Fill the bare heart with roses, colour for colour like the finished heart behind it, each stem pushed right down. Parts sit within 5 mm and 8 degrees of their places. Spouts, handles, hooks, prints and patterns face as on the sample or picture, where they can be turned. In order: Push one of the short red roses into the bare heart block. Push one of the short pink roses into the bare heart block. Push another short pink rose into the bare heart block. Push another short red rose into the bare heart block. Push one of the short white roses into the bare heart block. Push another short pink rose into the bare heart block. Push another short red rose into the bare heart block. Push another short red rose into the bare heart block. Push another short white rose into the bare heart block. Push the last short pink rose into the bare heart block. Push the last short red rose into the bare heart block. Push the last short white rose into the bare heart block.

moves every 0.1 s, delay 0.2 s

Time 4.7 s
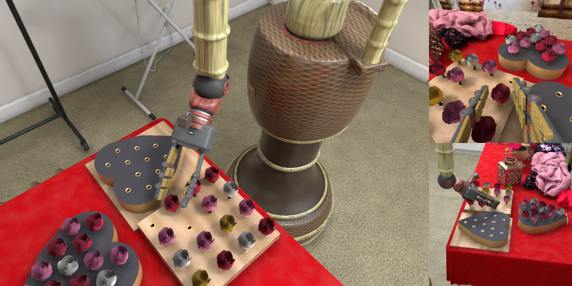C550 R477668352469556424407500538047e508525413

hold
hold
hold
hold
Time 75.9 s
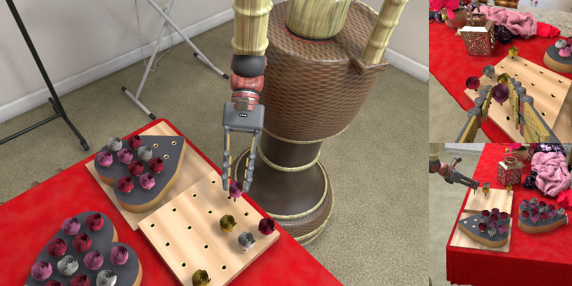C550 R511656356488559420401500515031e523511415

R460494534500517500500
R460495534500517501500
R459496534499517501500
R460497534499515501500
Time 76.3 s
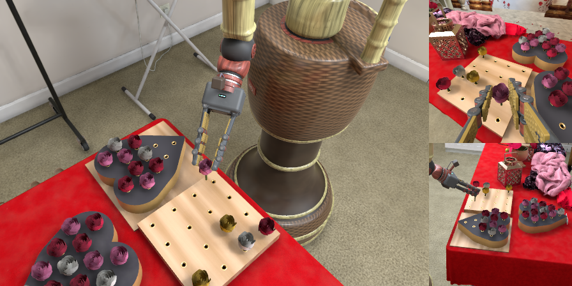C550 R494653370471558424407500536031e518509425

R462500532500512500500
R465502529500509500500
R474504521
R485506513
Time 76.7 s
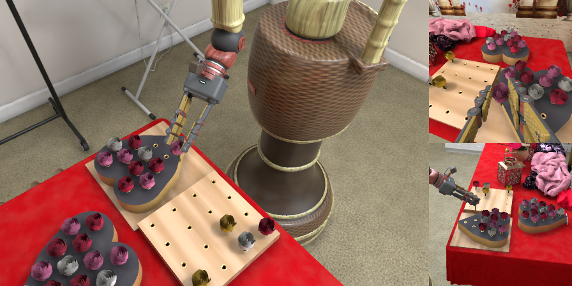C550 R479653382457557430415500552031e512509434

R494504506501501501500
hold
hold
hold
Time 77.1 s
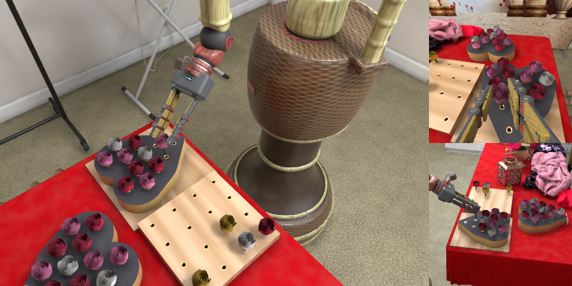C550 R469656389453557433418500557031e507512438

R501502502
R500505502500500501500
R501508502
R501510501
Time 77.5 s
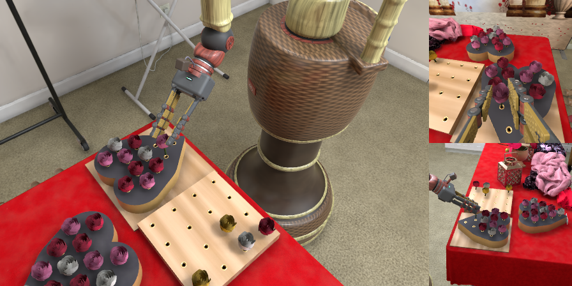C550 R469656389453557433418500558031e507512437

R501513501
R501514501
R501514501
R501512501
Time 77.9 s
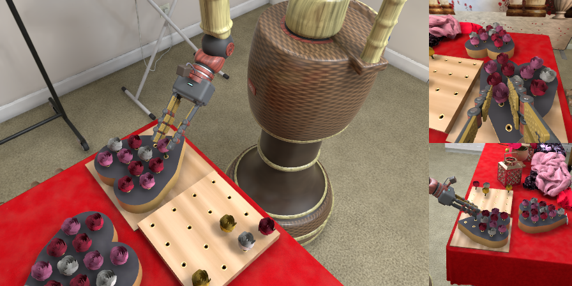C550 R469661389452557433418499557031e504517436

R501508501
R500504501500500500510
R501503502501500499509
R501502501
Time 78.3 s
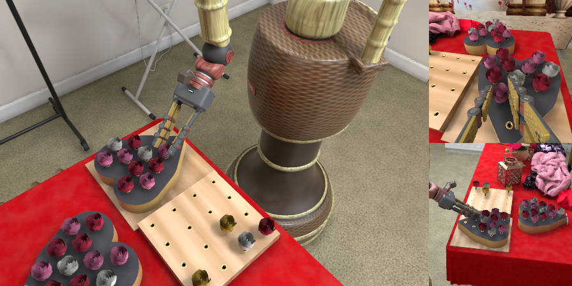C550 R469665389452556433418499557031e502522435

hold
hold
hold
hold
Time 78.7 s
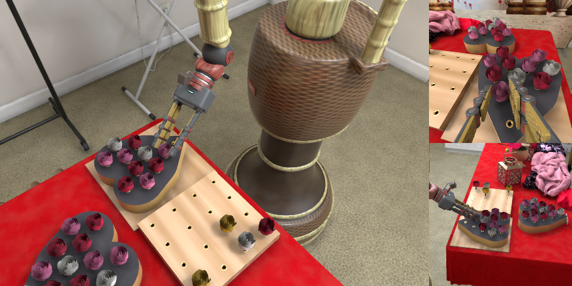C550 R469666389452557433418499557037e501522435

hold
hold
R500498501
hold
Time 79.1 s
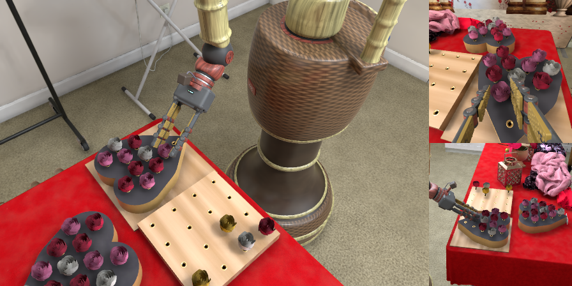C550 R470666389452557433418499557040e502522435

hold
R502491503
R504483505
R509471505
R516465502500498500500
R525464493500495500500
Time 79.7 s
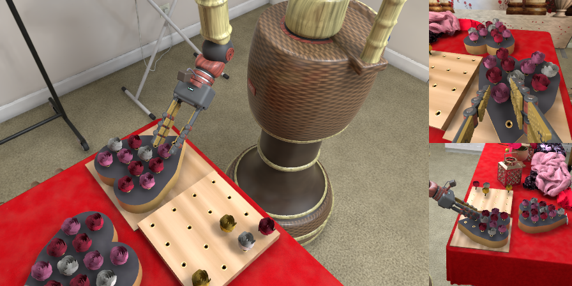C550 R470663390452557433418499558040e503519436

R533470485500492500507
R538479476499489500500
R541487471499487500500
R542495468499486499500
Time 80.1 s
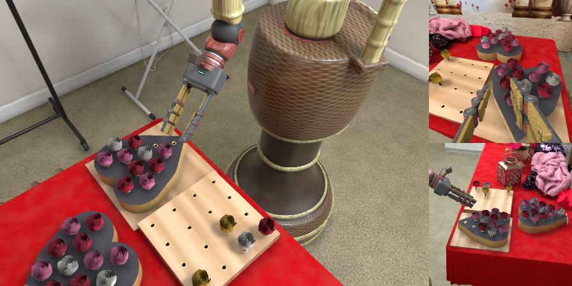C550 R480650388456558431415499553040e514505437

R542500467500485499500
R540504466500484499500
R540506465499483500500
R539509465499484500500
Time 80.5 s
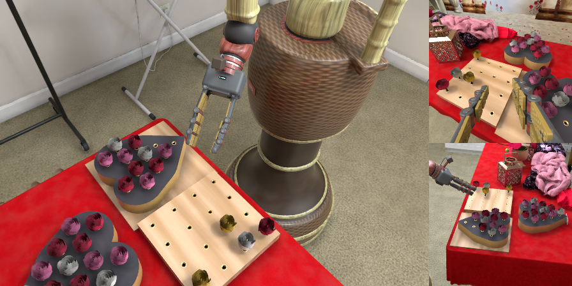C550 R497647374470558424407499536047e522503430

R538511465499485499500
R538512465499487499500
R537514466499488499500
R534515468499491500500
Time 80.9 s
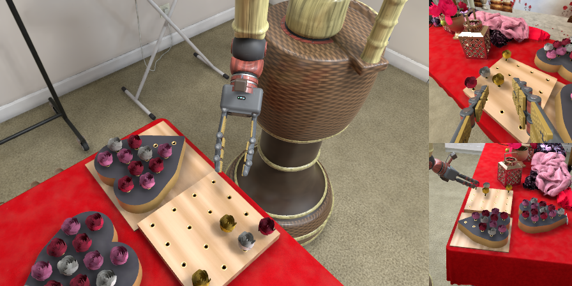C550 R510650361486558420401499517047e526507420

R529514471500494500500
R522512478
R514509486
R506505494
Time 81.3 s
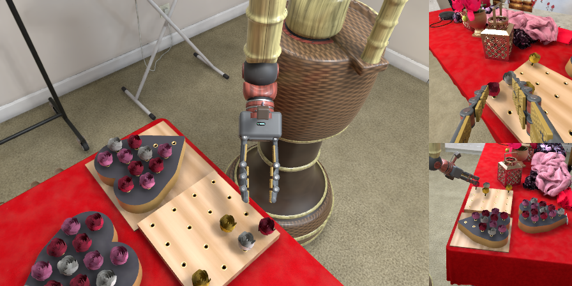C550 R526657345498558418400500502047e532513408

R502500499
hold
Re495502494
hold
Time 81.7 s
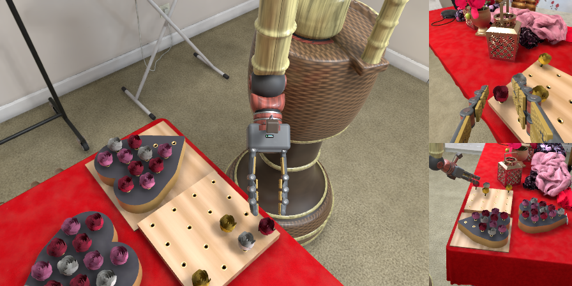C550 R530660341499558418400500501047e534516404

hold
R500503497501500500500
R500507493503500500500
R501511490504500500500
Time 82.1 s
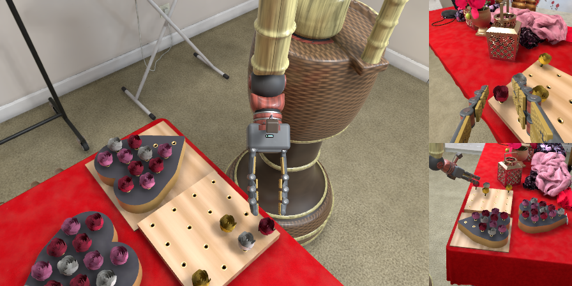C550 R530660341499558418400500501047e534516403

R501513491504500500481
R501512495503500500500
R500507497
R500504500501500500500
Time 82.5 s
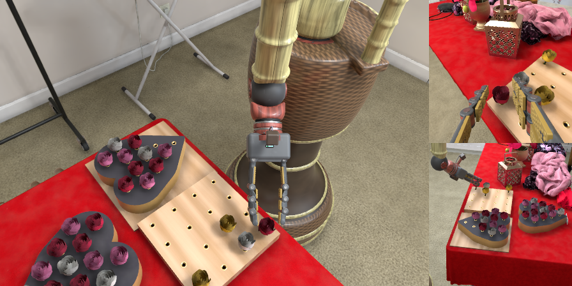C550 R530665337499562421400500501047e535518400

hold
hold
hold
hold
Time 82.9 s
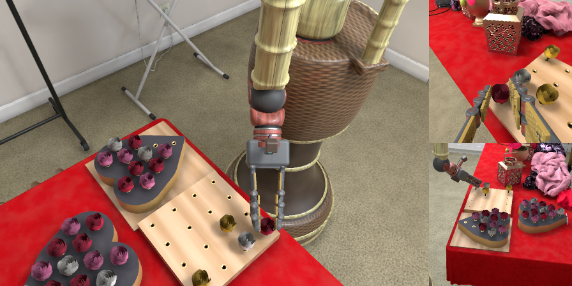C550 R529668336499563422400500501034e535520398

hold
R501491500500500500496
R501483500
R499477502
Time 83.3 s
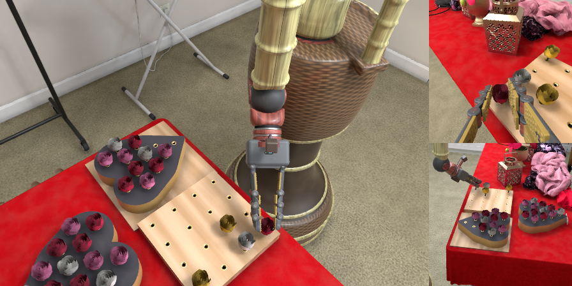C550 R530668336499563422400500501031e535520398

R496477506
R486478513
R476479521499501500500
R468480529499502500500
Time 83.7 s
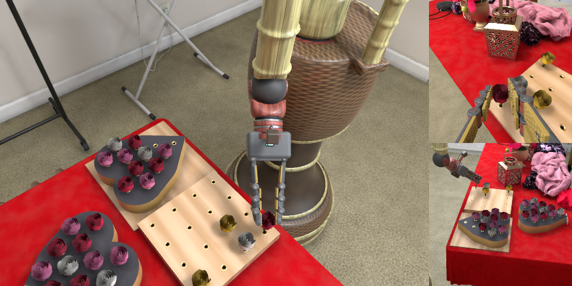C550 R529661337499563422400500501031e536513403

R465480533499504500500
R464481535499505501500
R463483536499506501500
R462484536499507501500
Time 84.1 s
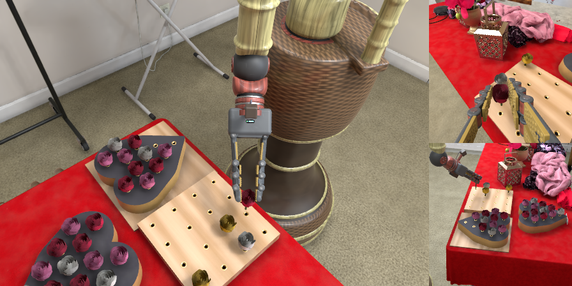C550 R516652348497562422400500504030e529506414

R461486536499507500500
R461487536498508500500
R461489536498508501500
R461491537499508501500
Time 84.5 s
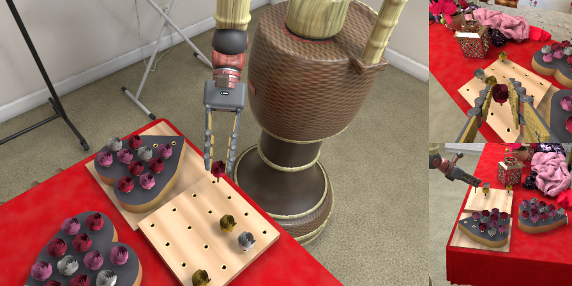C550 R501646362490561421401500513030e522501428

R461492537499507501500
R461495537499507500500
R460499537499507500500
R461504536499507501500
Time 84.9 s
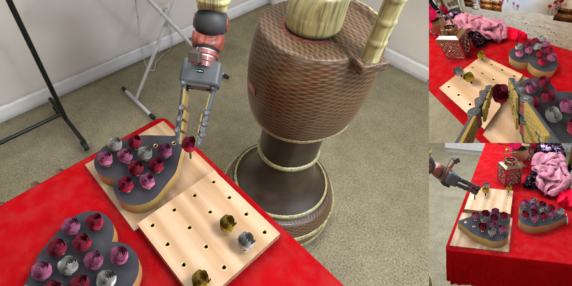C550 R484643378481559421403500523030e515499441

R463510535499506501500
R468518530
R475525523500503500500
R486525514
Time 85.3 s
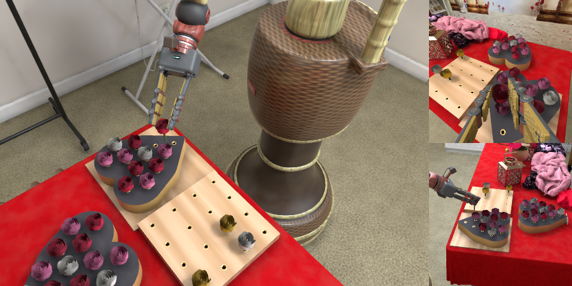C550 R468645393474557422405500531030e506503451

R495519507
R500509502
hold
hold
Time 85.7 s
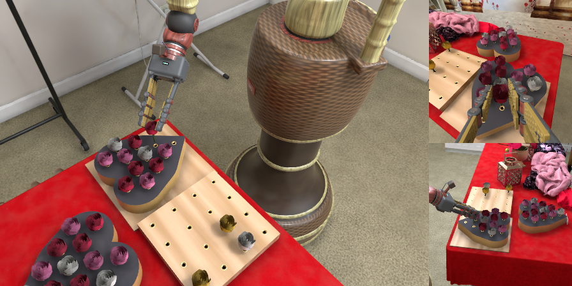C550 R460655399473557423406501534030e497512455

hold
R501502501500500501500
R501505501499500502500
R501508501499500501500
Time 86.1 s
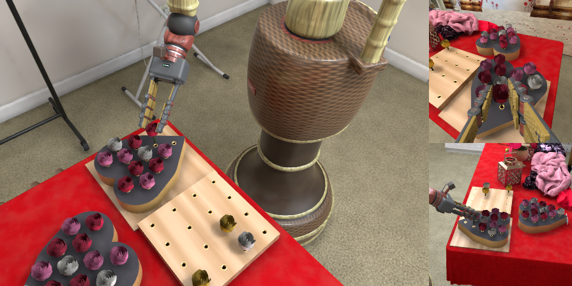C550 R460655399472557423406500534030e497513455

R500510501
R500512501
R501514501
R501514501
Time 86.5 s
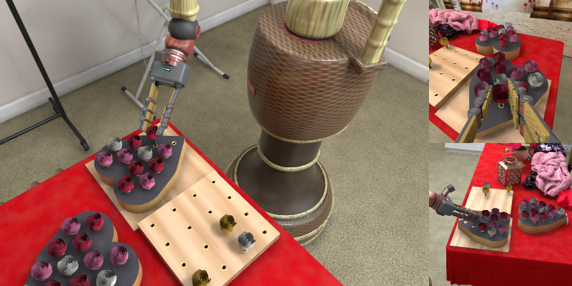C550 R460658399472556422406499534030e495516455

R501513501
R501509501
R501505501500500500510
R501503501501500500509
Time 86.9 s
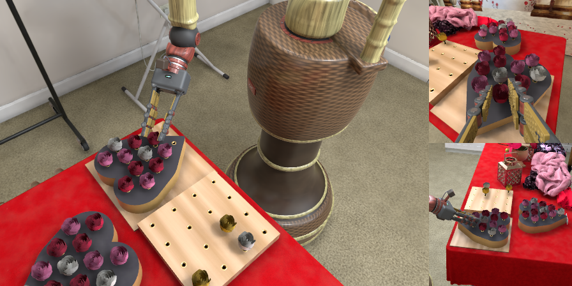C550 R460664399472556422406499534030e491522455

R501501500
hold
hold
hold
